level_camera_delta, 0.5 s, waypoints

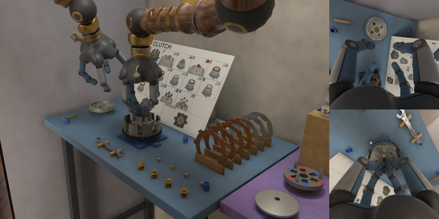R -68 389 976, 1 100 0, -67 1 74, 6, tips 0 -13 174, 14 -1 175, 0 13 174, -14 -1 175. L -203 327 1139, 14 88 45, -14 -43 89, 77, tips 0 48 179, 48 0 179, 0 -49 179, -49 0 179. Base. Camera 1307, 0 36 93, 100 -1 0

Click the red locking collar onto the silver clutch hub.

R500517499500500500494t500525481i461501465m501464469r539501467 L500500500500500500499t500500500i500500500m500500500r500500500
